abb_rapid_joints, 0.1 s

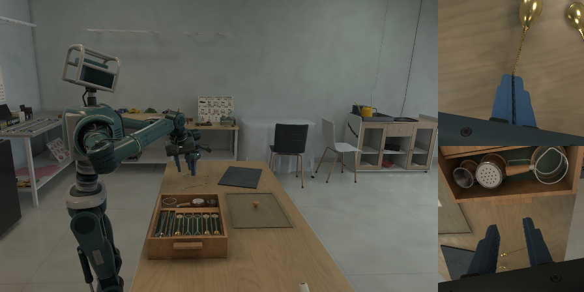R joints 101 89 -82 120 -78 91 -47, 369 -365 1169, 20 18 -96, -97 19 -17, 30. L joints 77 11 -82 75 -104 91 28, 507 7 1004, 1 -1 -100, -56 -83 1, 1. Torso joints 501. Base. Camera 93 -1541 1577, 33 91 -25, 94 -33 2
T_ROB_R: MoveAbsJ [100.5,89.1,-81.7,120.1,-77.8,90.7,-47.2], vmax, fine, tool0;
T_ROB_R: g_MoveTo 29.9;
T_ROB_L: MoveAbsJ [76.7,10.8,-81.9,74.6,-104.1,91.0,28.3], vmax, fine, tool0;
T_ROB_L: g_MoveTo 1.2;
Set_torso [501.2];
Set_base [0.0,0.0,0.0];

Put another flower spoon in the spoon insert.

T_ROB_R: MoveAbsJ [100.9,88.9,-79.9,119.2,-68.2,88.4,-58.4], vmax, fine, tool0;
T_ROB_R: g_MoveTo 49.4;
T_ROB_L: MoveAbsJ [78.5,14.0,-76.2,80.2,-99.2,92.0,33.4], vmax, fine, tool0;
T_ROB_L: g_MoveTo 0.2;
